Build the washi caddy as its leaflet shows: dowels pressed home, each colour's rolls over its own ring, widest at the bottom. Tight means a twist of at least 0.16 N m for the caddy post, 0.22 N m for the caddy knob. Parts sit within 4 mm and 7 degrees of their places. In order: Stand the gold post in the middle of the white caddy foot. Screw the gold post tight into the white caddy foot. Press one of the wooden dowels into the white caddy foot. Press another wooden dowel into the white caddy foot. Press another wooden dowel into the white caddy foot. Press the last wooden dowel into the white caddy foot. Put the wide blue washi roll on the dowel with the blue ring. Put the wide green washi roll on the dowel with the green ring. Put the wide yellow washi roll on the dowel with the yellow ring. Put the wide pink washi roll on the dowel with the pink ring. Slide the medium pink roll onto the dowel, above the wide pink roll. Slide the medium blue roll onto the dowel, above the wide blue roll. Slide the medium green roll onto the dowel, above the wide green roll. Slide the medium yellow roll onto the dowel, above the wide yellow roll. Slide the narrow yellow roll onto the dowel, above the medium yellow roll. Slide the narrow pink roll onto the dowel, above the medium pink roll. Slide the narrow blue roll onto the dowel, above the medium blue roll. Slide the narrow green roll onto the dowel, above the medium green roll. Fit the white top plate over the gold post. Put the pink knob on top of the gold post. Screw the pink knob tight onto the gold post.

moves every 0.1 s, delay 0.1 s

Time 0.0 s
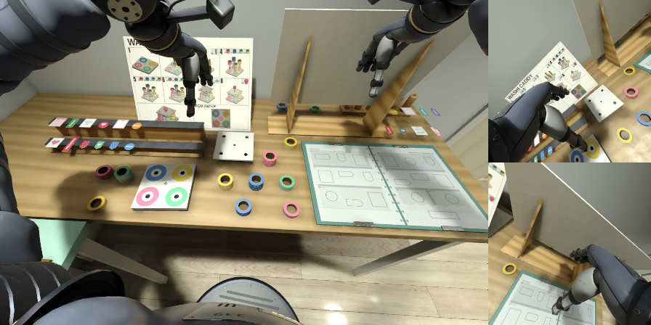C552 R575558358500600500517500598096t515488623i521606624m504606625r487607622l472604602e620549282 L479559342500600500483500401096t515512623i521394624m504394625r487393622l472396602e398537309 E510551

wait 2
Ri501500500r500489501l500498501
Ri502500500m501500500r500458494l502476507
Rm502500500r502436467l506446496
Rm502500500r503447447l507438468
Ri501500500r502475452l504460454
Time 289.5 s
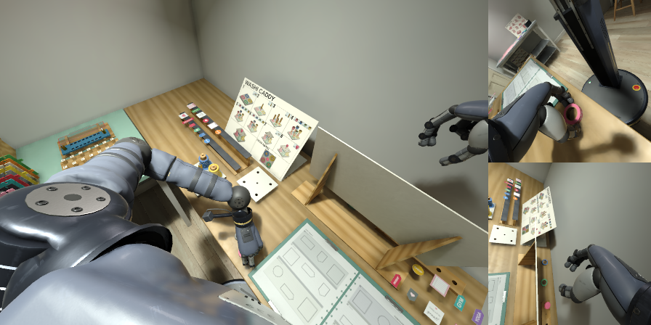C552 R600572313501600500491500600035t515522624i524572625m507571625r490540566l478539560e636547220 L503679291500600500469500595047t515484624i524422626m506422625r490460566l478461560e431595328 E530552

Lt500496501i500506500m500505500
hold
Lt500495500i500507499m500505500
Lt500495500i500507500m500505500
Lt500500499i500502500m500505500
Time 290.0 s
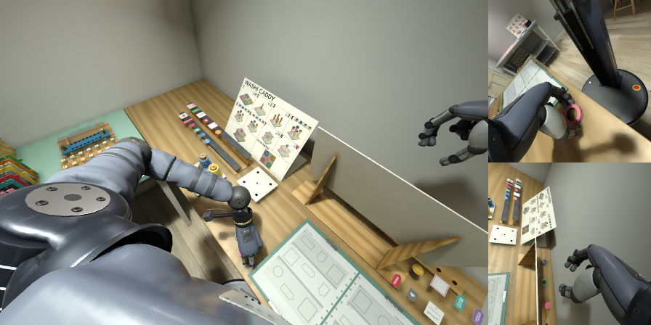C552 R600572313500600500491500600035t515522624i524572625m507571625r490540566l478539560e636547220 L503679291500600500469500595040t515481625i524427626m506426625r490460566l478461560e431595329 E530552

Lm500502500
Lt500494499i499503499m500501499l500500499
Lt501488499i499505499m500502499r500500498l500500498
Lt501489499r500500497l501500497
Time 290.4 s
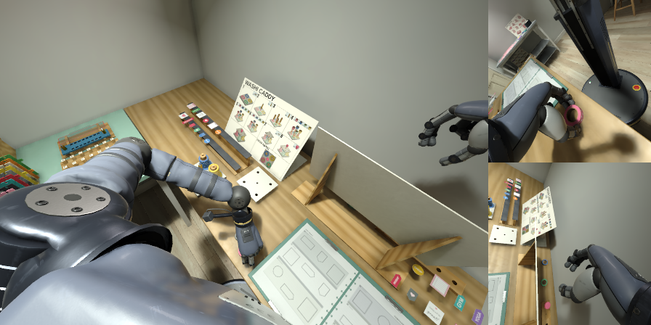C552 R600572313500600500491500600035t515522624i524572625m507571625r490540566l478539560e636547220 L503679291500600500469500595040t515483624i524428626m506428626r490460566l478461560e431595329 E530552

Lm500504499
L500497500i500506499r500500497l501499497
L500486500r500500497
L498475503l500500498
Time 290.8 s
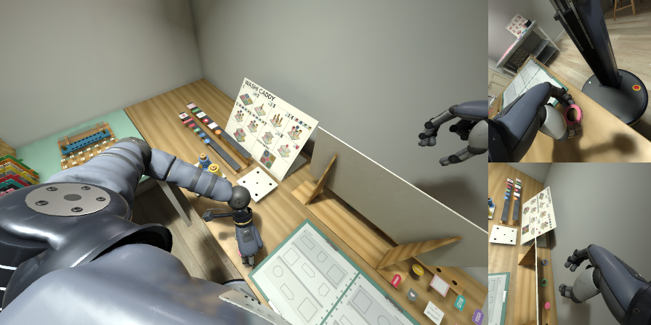C552 R600572313500600500491500600035t515522624i524572625m507571625r490540566l478539560e636547220 L503679291500600500469500595038t515481624i524428626m506428625r490460563l479460556e430595329 E530552

L492467511t500490499r500500497l500500498
L485464519i499507498l500500498e479473505
L477463529t501489498m500505498r500499497l500499498e471468502
L472465536t501487497l500499498e469468498
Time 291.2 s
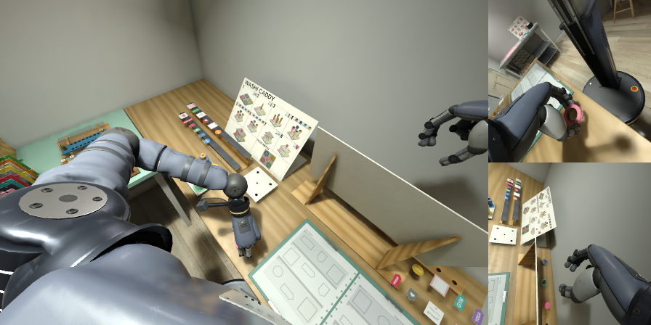C552 R600573313500600500491500600035t515522624i524572625m507571625r490540566l478539560e636547220 L499663297500600500469500595038t515481625i524429626m506428625r490460559l479460553e420584331 E530552

L469470540t502487498r500499498l500499498e470471494
L468477543r500499498e473475492
L466487545m500505499l500499499e478480491
L465495547
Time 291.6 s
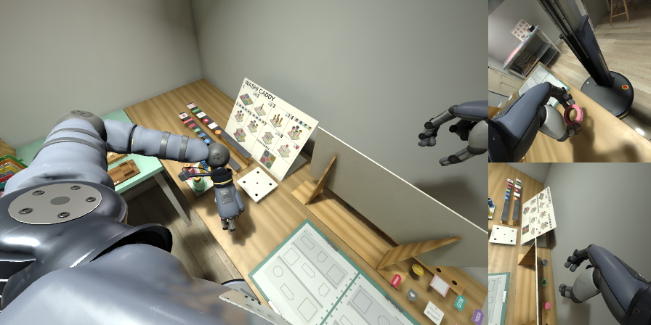C552 R600572313500600500491500600035t515522624i524572625m507571625r490540566l478539560e636547220 L487652312500600500469500595037t515481624i524429625m506428625r490459557l478459551e411574328 E530552

L464499548r499498499
L463500549
L463500549
L463500548
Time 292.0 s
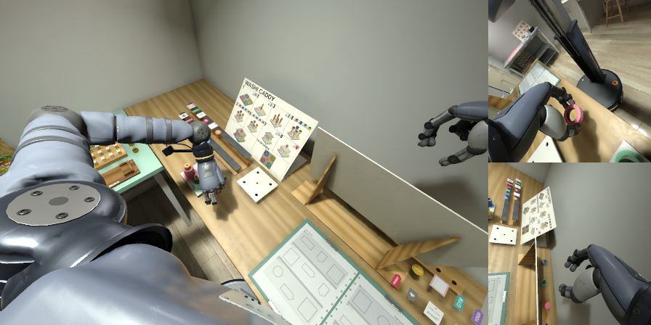C552 R600573313501600500491500600035t515522624i524572625m507571625r490540566l478539560e636547219 L471651333500600500469500595037t515481625i524429625m506428625r490457556l478458551e405569325 E530552

L463500549
L463501549e508499507
L464501547
L467500544
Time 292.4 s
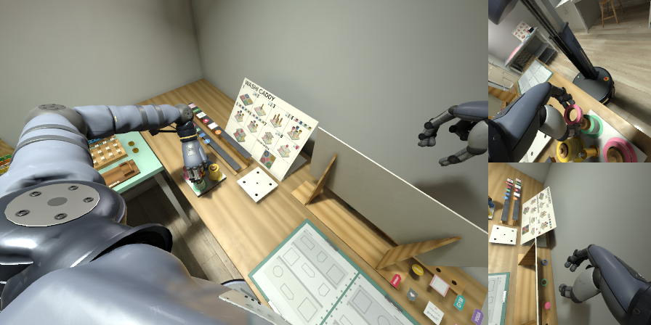C552 R600573313501600500491500600035t515522624i524572625m507571625r490540566l478539560e636547220 L452651357501600500469501595037t515481625i524429625m506428625r490457556l478458551e407569327 E530552

L475500534
L484500522
L492501510
L498500503
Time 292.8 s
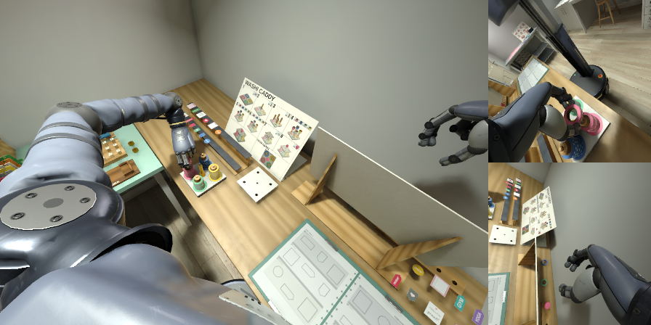C552 R600572313501600500491500600035t515522624i524572625m507571625r490540566l478539560e636547219 L443650369501600500469501595037t515481625i524429625m506428625r490457556l478458551e411571329 E530552

L500500500
hold
hold
L500502500
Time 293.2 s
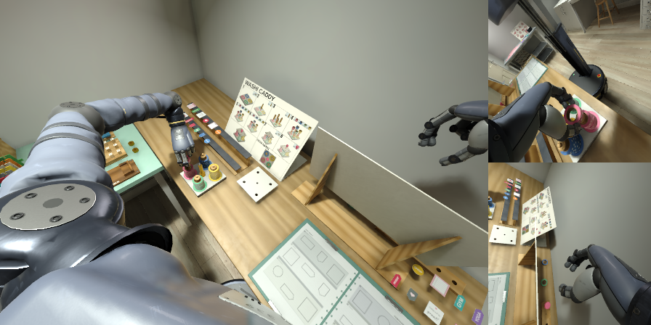C552 R600572313501600500491500600035t515522624i524572625m507571625r490540566l478539560e636547220 L442650370500600500469500595037t515481625i524429625m506428625r490457556l478458551e412571330 E530552

L501512500
L501522500
L501525500
L501522501t501491498i499506499m500504499
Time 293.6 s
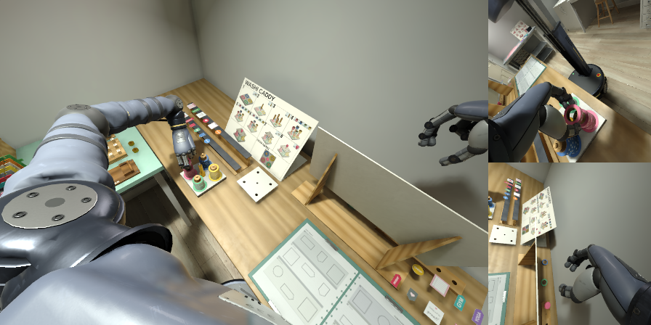C552 R600572313501600500491500600035t515522624i524572625m507571625r490540566l478539560e636547220 L443657370500600500469500595037t515481625i524429625m506428625r490457556l478458551e415575331 E530552

L500513500t500497500i500502500m500501500
Lt500501500i500499500m500499500
Lt500502500i500498500m500498500
Lt500503500i500496500m500496500
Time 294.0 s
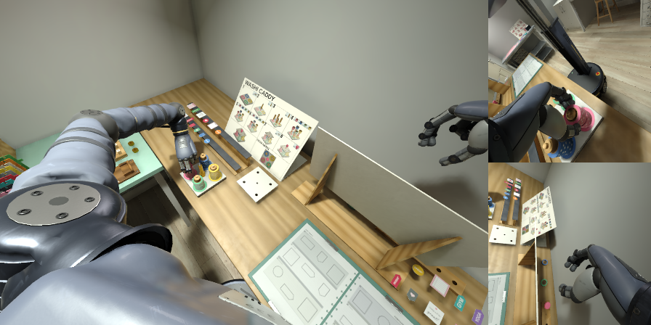C552 R600573313500600500491500600035t515522624i524572625m507571625r490540566l478539560e636547219 L443662370500600500469500595039t515482625i525428626m506428625r490457556l478458551e417577331 E530552

Lt500504500i500496500m500495500
Lt500505500i500493500m500493500r500502504l501502503
Li499494500l500501503
Lt500502500i499496500r500502507l500501504
